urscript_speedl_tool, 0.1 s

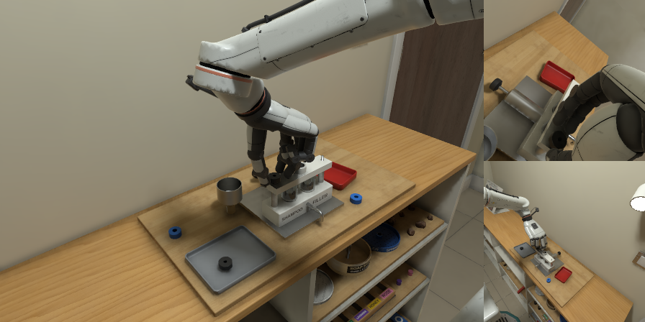R 52 426 651, -1 100 1, 76 0 65, 34, tips 21 39 177, 34 94 178, 9 94 178, -14 57 93, -30 56 84. Base. Camera 577, -2 52 85, 100 4 0

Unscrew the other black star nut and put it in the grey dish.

speedl(in_tool([-0.003, -0.005, -0.002, 0.03, -0.01, 1.96]), a=5)
rq_move(191)
set_thumb([0.000, 0.000, 0.000])
set_index([0.000, 0.000, 0.000])
set_middle([0.000, 0.000, 0.000])
set_ring([0.000, 0.000, 0.000])
set_little([0.000, 0.000, 0.000])
set_base([0.000, 0.000, 0.00])
